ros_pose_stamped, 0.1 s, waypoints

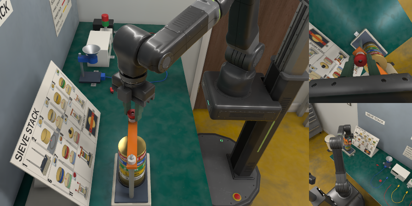R 497 368 1064, 0 0 -100, -78 62 0, 29. Base. Camera 485 902 1602, -7 -73 -68, -100 3 6
pose: {position: {x: 0.4973, y: 0.3683, z: 1.0642}, orientation: {x: -0.434, y: 0.901, z: -0.001, w: 0.000}}
gripper: {position: 0.0287}
base: {forward: 0.0000, left: 0.0000, turn_left: 0.000}

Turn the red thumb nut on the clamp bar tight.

pose: {position: {x: 0.4975, y: 0.3692, z: 1.0652}, orientation: {x: -0.096, y: 0.995, z: -0.002, w: 0.003}}
gripper: {position: 0.0000}
